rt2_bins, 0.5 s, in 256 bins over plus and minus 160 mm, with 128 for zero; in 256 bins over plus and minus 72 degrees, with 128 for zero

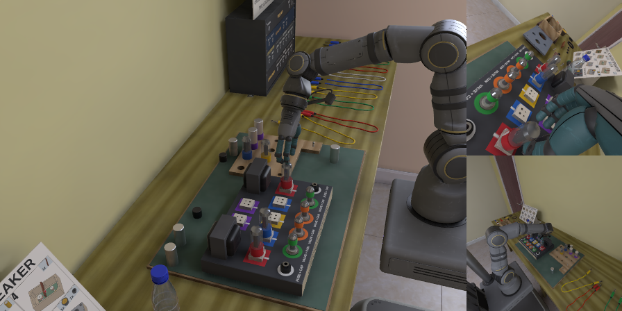R 424 80 151, 0 0 -100, 15 99 0, 29, tips 13 18 105, 18 61 106, 3 60 105. Base. Camera 194 988 781, 32 -77 -55, -94 -35 -5

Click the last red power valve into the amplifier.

0 127 126 116 128 128 128 161 128 128 128 128 128 128 128 128 128 128 128 128
